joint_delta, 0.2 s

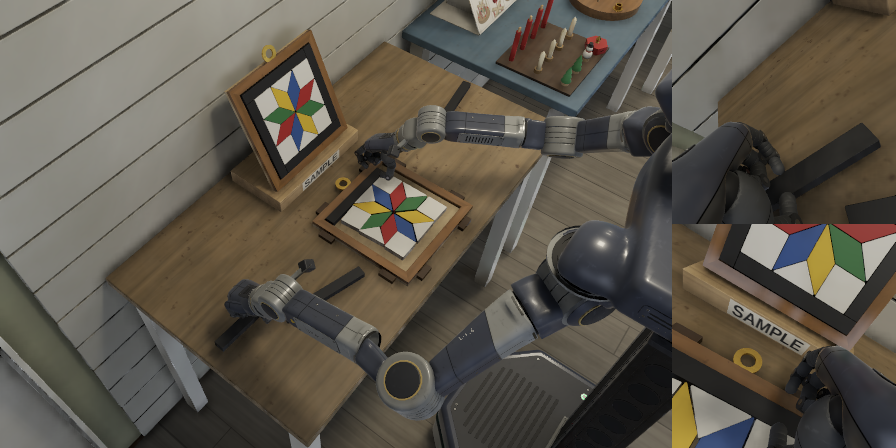R joints 14 48 -57 60 25 -55 40, 652 -57 40, 1 18 -98, 100 1 1, 20, tips 17 22 107, 17 71 108, 6 43 74, -10 41 64, -22 40 57. L joints 58 66 -90 56 71 -39 -2, 616 422 32, 0 0 -100, -100 1 0, 10, tips 17 -29 107, 18 -64 108, 6 -43 68, -9 -40 60, -21 -39 55. Torso joints 628. Base. Camera 61 823 1243, 38 -46 -80, -78 -63 0

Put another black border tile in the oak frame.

R576487501528529493411499t500500500i500500500m500500500r500499503l501499501 L516514505553532469447490t500497498i500504498m500500497r499499498l500500499 B500500500
